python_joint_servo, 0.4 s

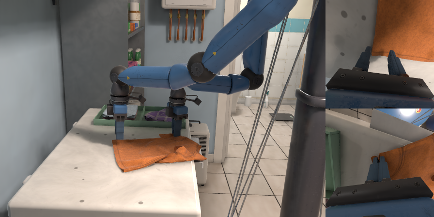R joints -16 -8 105 0 -97 -12, 373 -129 15, 0 0 -100, -47 88 0, 4. L joints -25 36 49 -1 -84 39, 592 -21 45, 3 0 -100, -25 97 0, 44. Torso joints 787. Base. Camera 394 1151 502, 3 -96 -29, -100 -4 2
right.servo_j([-0.286, -0.143, 1.837, 0.001, -1.691, -0.202])
right.gripper.move(0.004)
left.servo_j([-0.439, 0.636, 0.855, -0.016, -1.468, 0.689])
left.gripper.move(0.044)
torso.move(0.787)
base.move(0.000, 0.000, 0.000)

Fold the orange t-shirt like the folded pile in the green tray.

right.servo_j([-0.285, -0.143, 1.836, 0.001, -1.690, -0.203])
right.gripper.move(0.006)
left.servo_j([-0.434, 0.722, 0.626, -0.006, -1.343, 0.684])
